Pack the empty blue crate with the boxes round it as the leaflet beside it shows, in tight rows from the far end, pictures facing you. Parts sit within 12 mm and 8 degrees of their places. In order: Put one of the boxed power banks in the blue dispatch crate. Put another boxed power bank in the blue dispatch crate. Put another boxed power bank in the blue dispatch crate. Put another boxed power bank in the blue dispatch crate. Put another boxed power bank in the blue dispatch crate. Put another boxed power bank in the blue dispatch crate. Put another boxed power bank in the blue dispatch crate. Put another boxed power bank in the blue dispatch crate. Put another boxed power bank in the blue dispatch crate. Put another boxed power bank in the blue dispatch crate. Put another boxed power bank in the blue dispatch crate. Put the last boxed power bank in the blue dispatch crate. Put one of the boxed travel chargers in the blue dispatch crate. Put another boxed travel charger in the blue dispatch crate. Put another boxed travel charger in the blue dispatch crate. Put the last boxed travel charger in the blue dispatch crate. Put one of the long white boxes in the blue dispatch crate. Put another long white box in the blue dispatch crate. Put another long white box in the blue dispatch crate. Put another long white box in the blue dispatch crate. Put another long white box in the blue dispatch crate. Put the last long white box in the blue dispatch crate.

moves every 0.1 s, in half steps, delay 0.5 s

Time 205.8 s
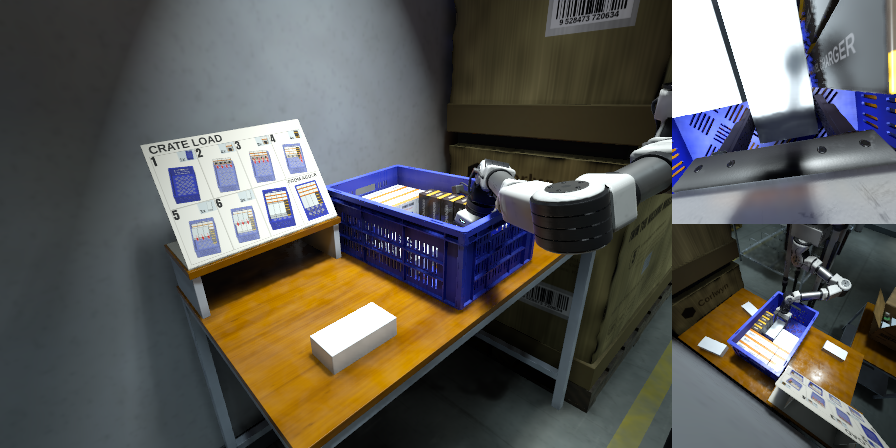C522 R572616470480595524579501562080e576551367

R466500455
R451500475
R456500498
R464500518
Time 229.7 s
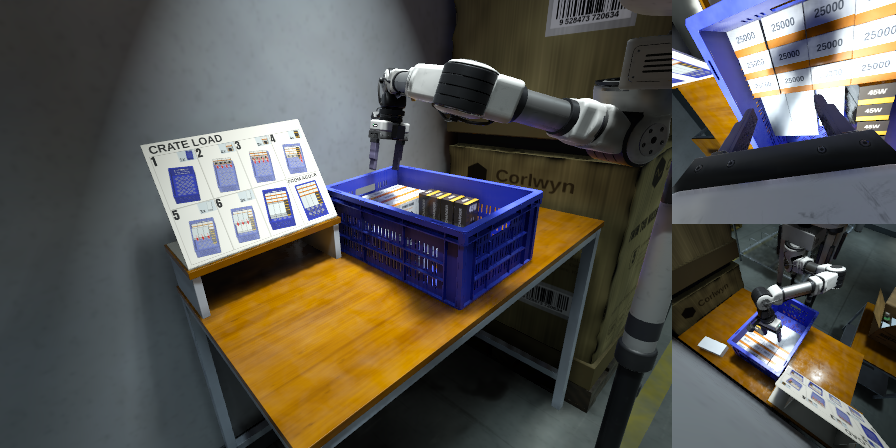C522 R525564500482597486577523560080e552509421

hold
hold
hold
R517504529503490501500
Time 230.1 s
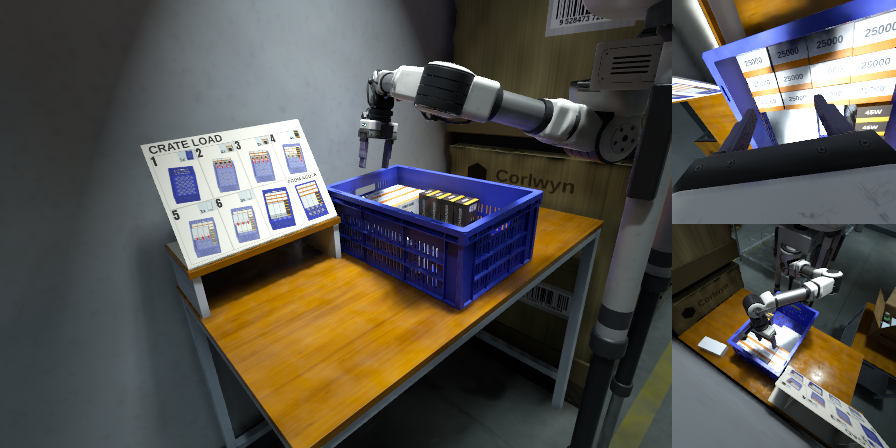C522 R518564508482597486577523560080e547509427

R537510564505476502516
R555514598509462500500
R564514613512452501500
R568516620514444502500
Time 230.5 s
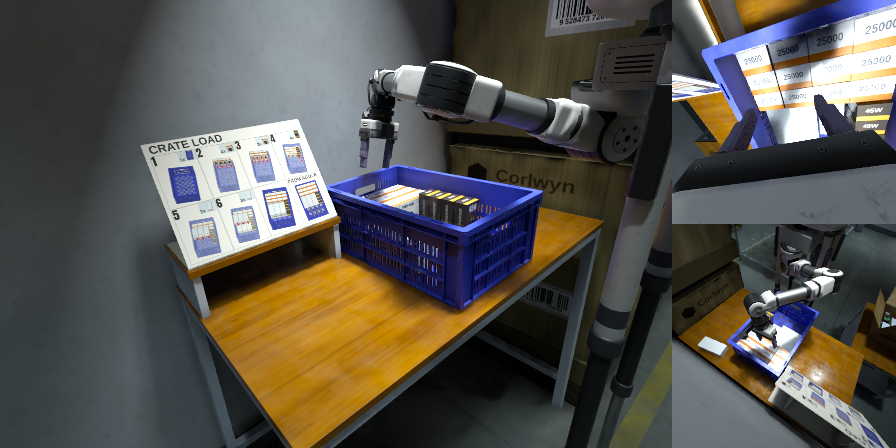C522 R518564507482597486577523560080e547509427

R571516621514440502500
R569514622513436500500
R569512622515432499500
R569512622514430497500
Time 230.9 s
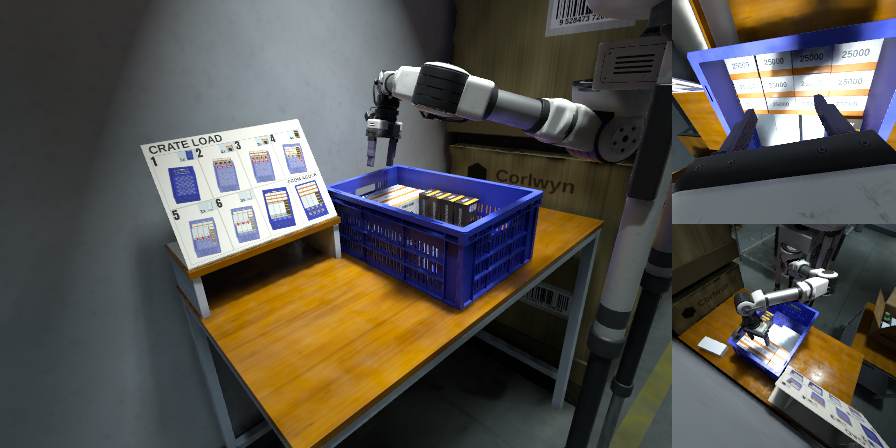C522 R525565519483598487566521572080e546509436

R570516619513430498500
R564536613511430499500
R561560606510430497500
R554582596512434496500
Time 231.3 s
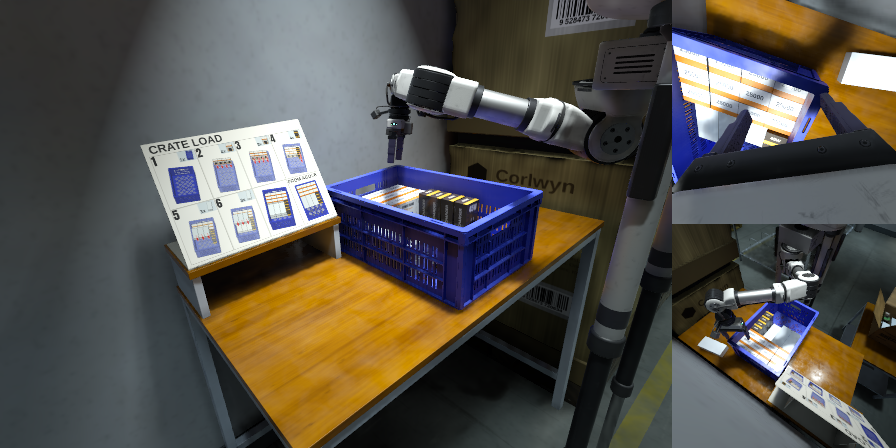C522 R539568544487599490531514594096e548510459

R550594589510436497500
R547602584507440496500
R544602577507448496500
R532594558505460497500
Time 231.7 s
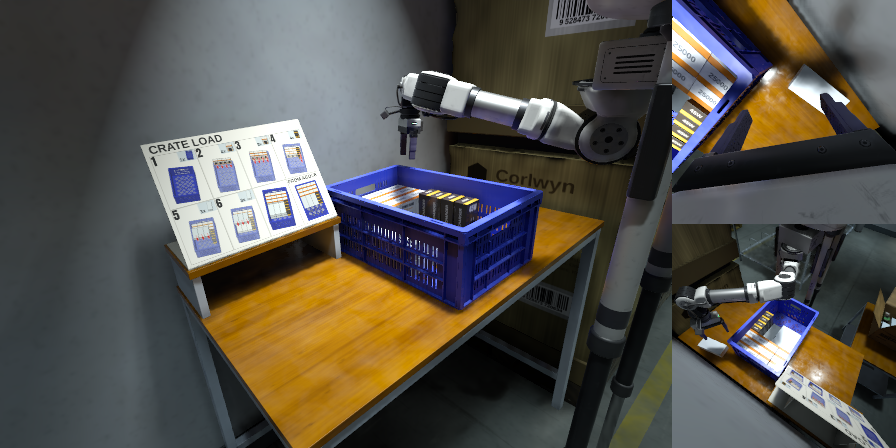C522 R552571566492599493487506599096e555514482

R518578536504474498500
R506550517504486498500
R500522504
hold
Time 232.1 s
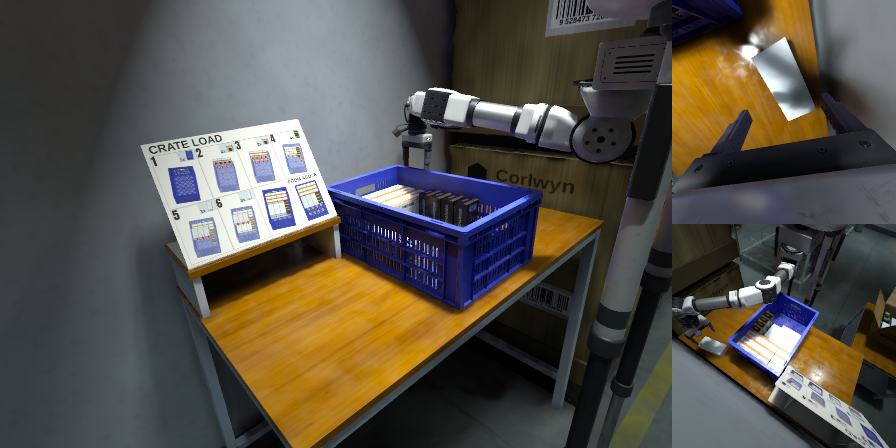C522 R565591587497600497439500579096e565525499

R499500498
R500500500
hold
hold
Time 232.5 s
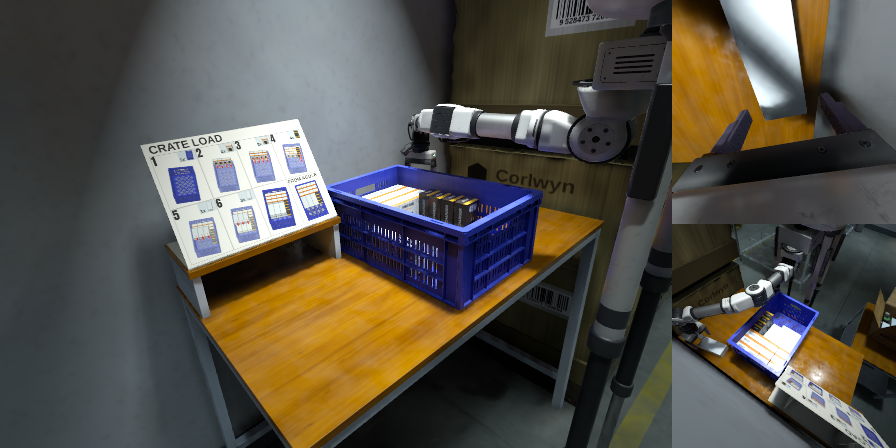C522 R570607596499600499424500565096e571535507

R500500500
hold
R502500499
hold
hold
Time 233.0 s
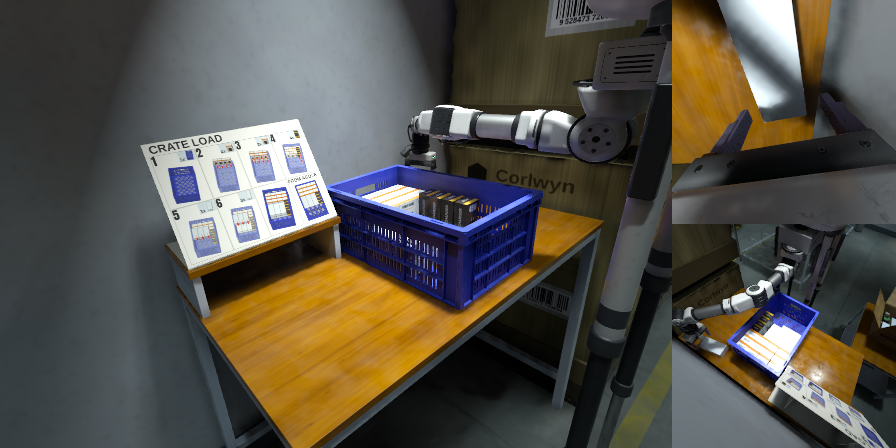C522 R570608596499600500424499565096e571536507

hold
R504522495500502500500
R510544493
R508556494500502500500
R502550499500502500473
R500534500
R500516500
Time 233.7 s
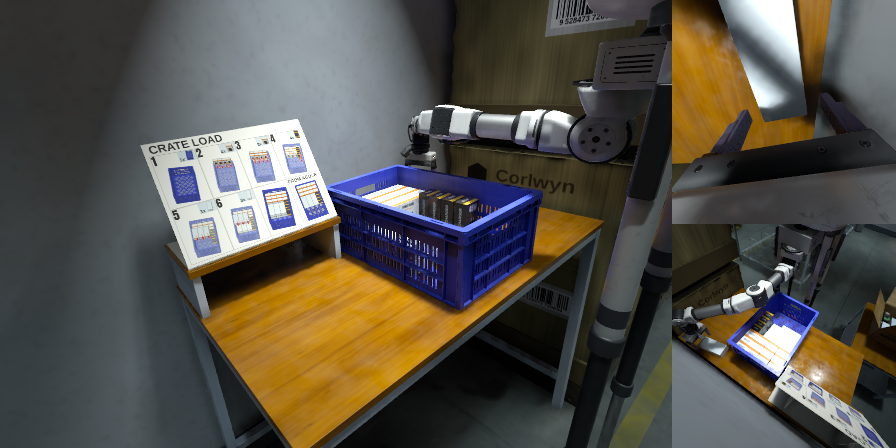C522 R570608596499600500424499565096e571536506

hold
hold
hold
hold
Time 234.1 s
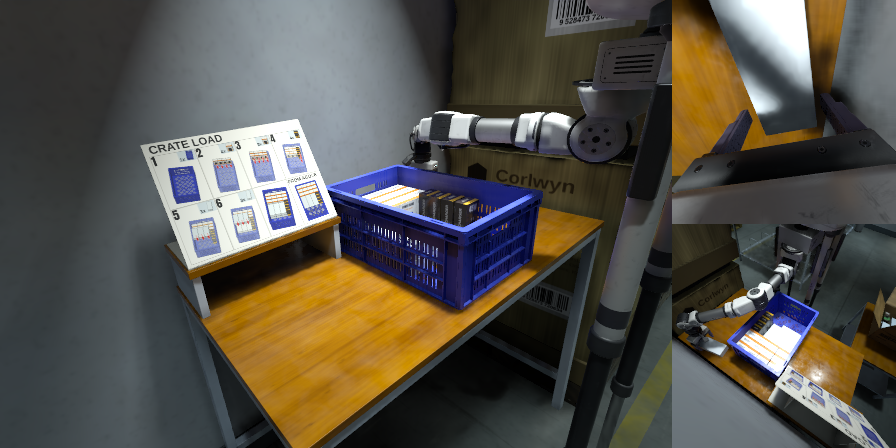C522 R571617595499600500425499566096e571540506

hold
R500500500500500500495
hold
hold
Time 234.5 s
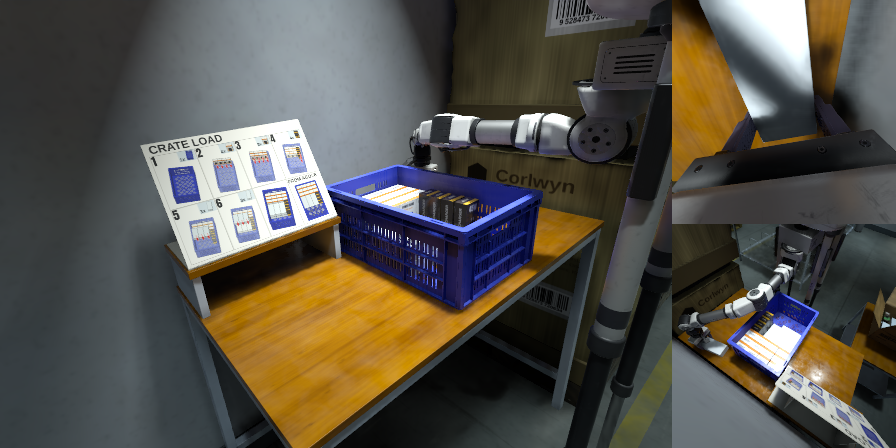C522 R571619595499600500425499566073e571541507

R500472500
R502440499
R499402498e490454489
R499378498e494446492
R500364500
R502362499
R502362499
R500360500
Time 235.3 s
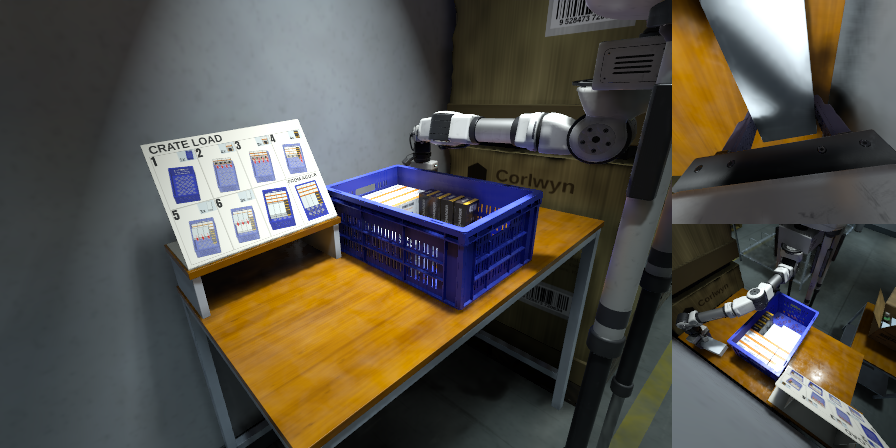C522 R571614595499600500425499566073e570538506

R500360500
R500362500
R500362500
R500366500
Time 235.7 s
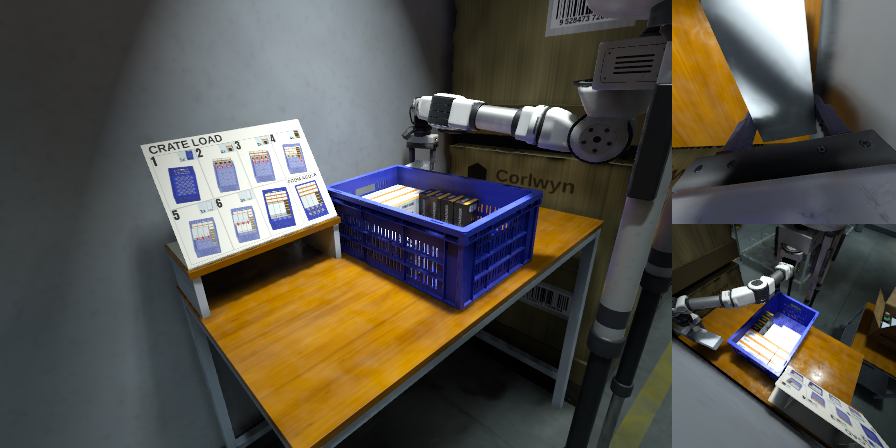C522 R571591595499600500425499566073e570526504

R500384500
R501408502
R500446500
R500476500
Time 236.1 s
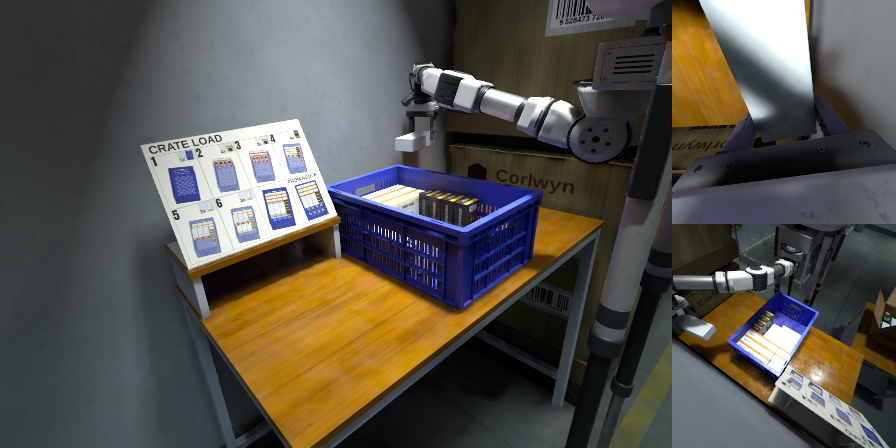C522 R571559595499600500425500566073e575513505

hold
hold
hold
B498500500
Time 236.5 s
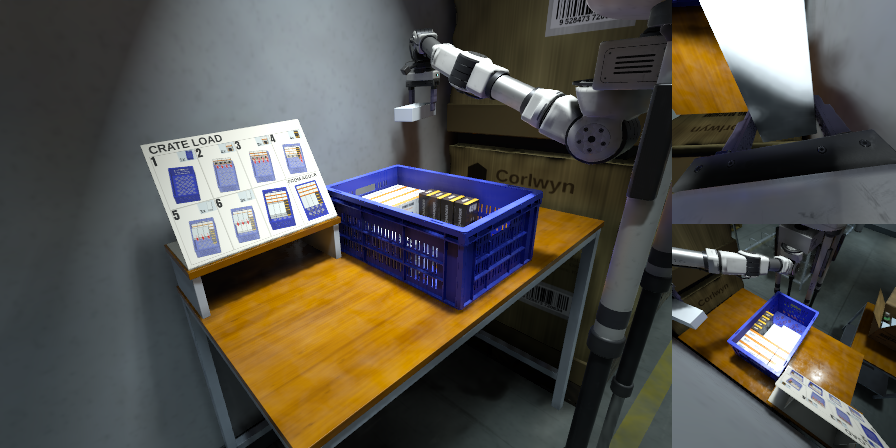C522 R571534595500600500425500566073e587504510

B490500500
B476500500
B460500500
B450500500
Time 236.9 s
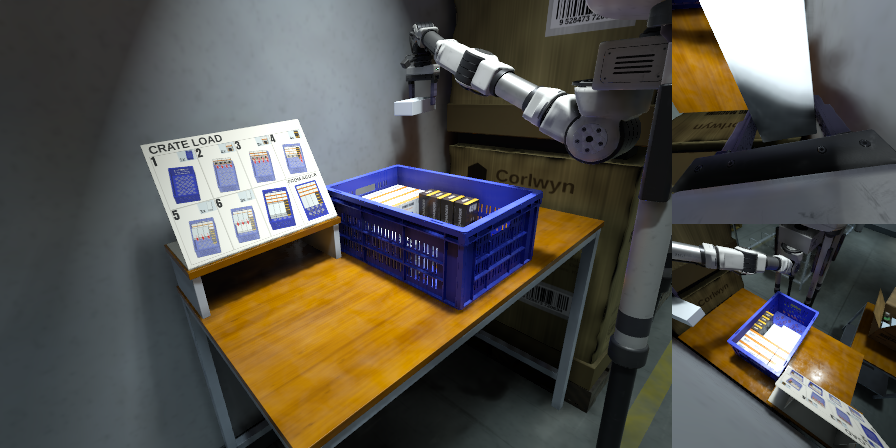C522 R571531595499600500425500566073e590503512

B447500500
B453500500
B466500500
B484500500
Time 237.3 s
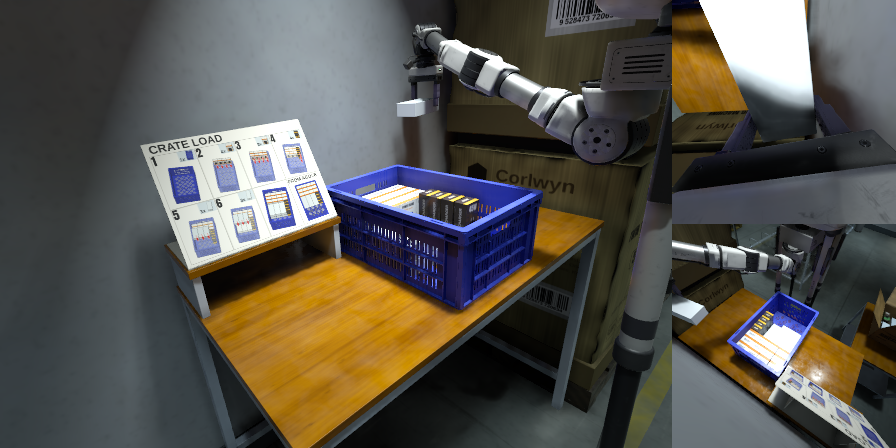C522 R575532590500600500425500566073e593503508

hold
hold
hold
hold
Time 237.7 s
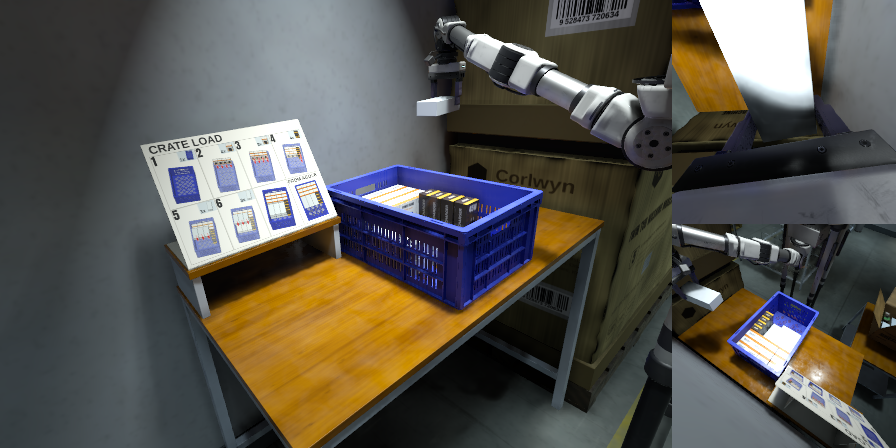C522 R587531575499600500425499566073e605503492

hold
hold
hold
hold
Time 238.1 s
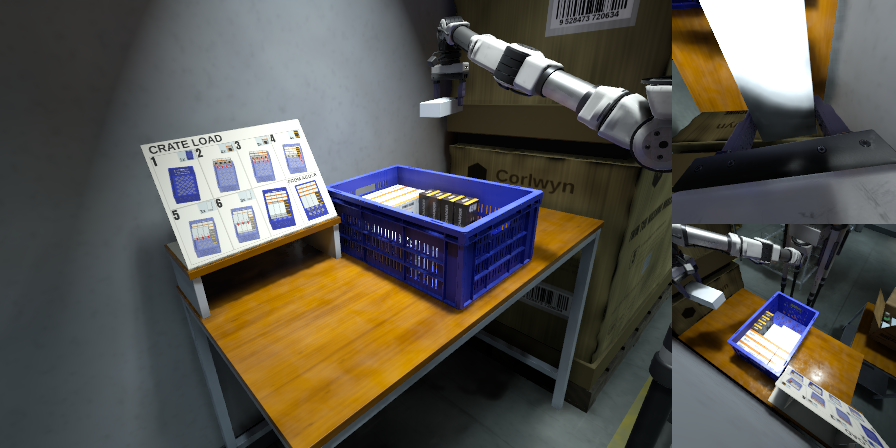C522 R589532573500600500425500566073e608503489

hold
hold
R495508478500508500500
R492518453500514500500
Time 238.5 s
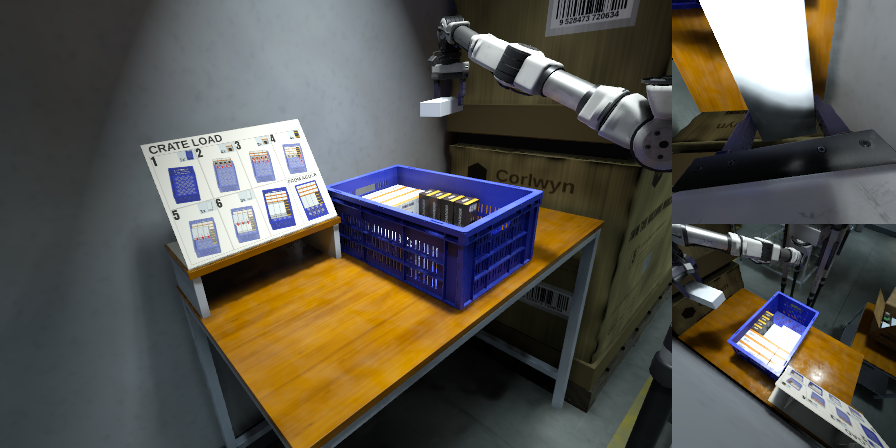C522 R589531572499600500425500566073e608503489

R485526427500522500500
R482534408497532499500
R481542393497542499500
R478546383499550498500
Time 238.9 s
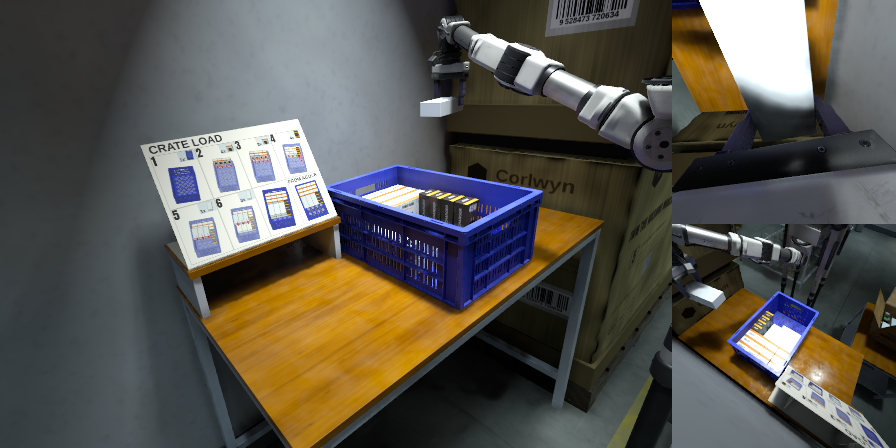C522 R589531572499600500425500566073e608503489

R477546377499554498500
R477548377498558501500
R477548377498560501500
R476548378497562499500
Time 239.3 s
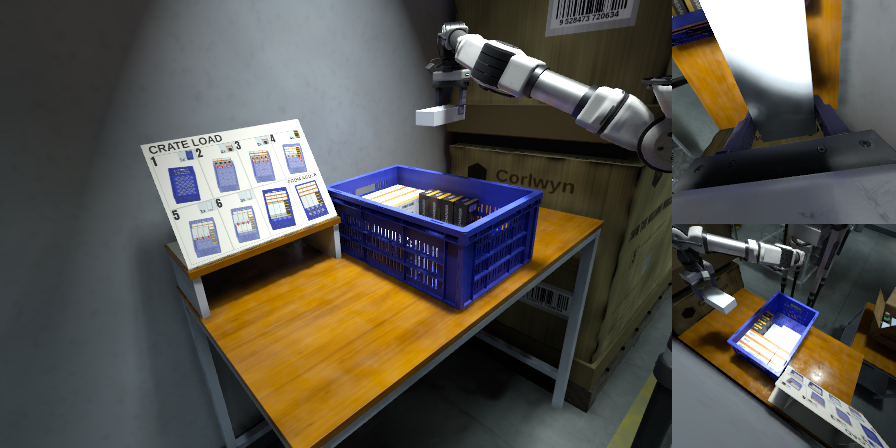C522 R586537559499600500436499577073e588501472

R476548378497562499500
R477548377497564499500
R478548379500564500500e479552380
R477550379500562500500
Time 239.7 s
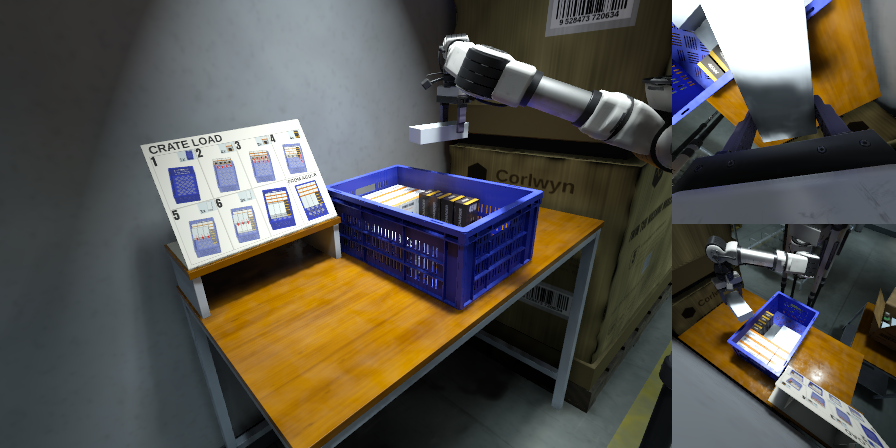C522 R582547535499600500468499595073e571503446

R477552379498558501500
R478554381497556499500
R479564389497554499500
R479578403500550500500
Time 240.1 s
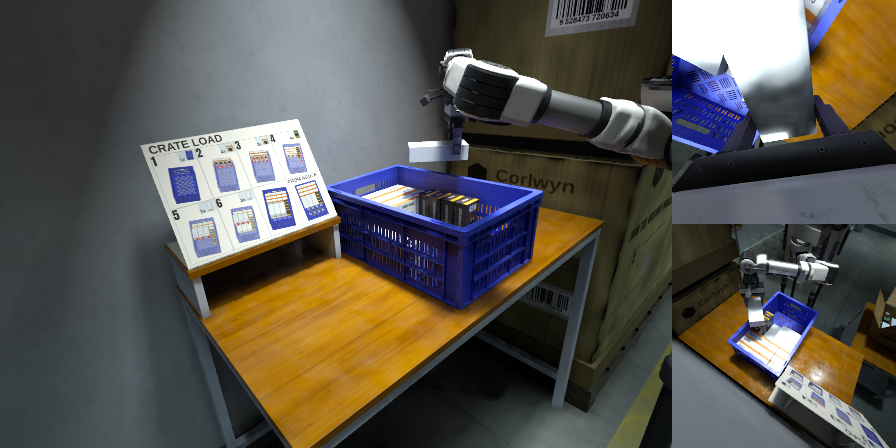C522 R576557510499600500512500599073e563510422

R485588427500542500500
R492588459500530500500
R500572487498520501500
R502542499
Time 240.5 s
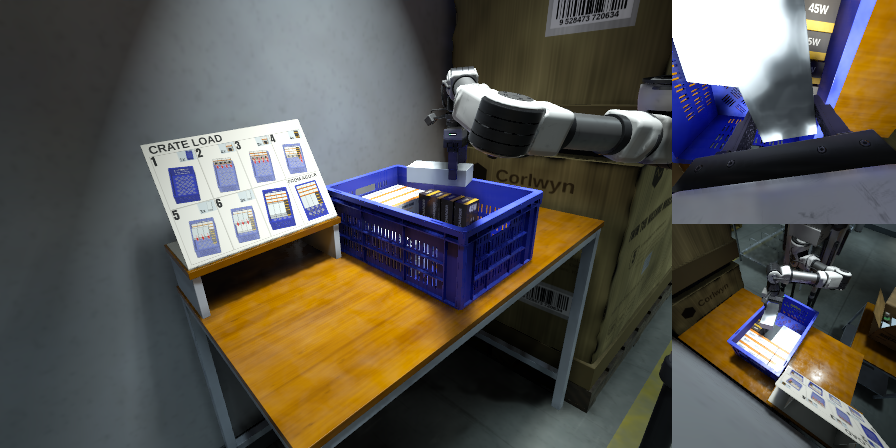C522 R572568485499600500553501585073e563522396

R501514502
hold
hold
hold
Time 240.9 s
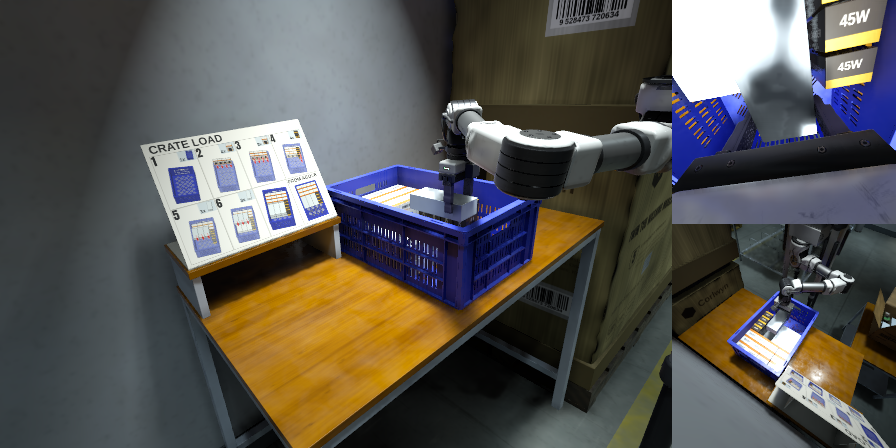C522 R569587469500600499577500564073e567534380

R498500501
R498498501502500499500
R498498501
hold
hold
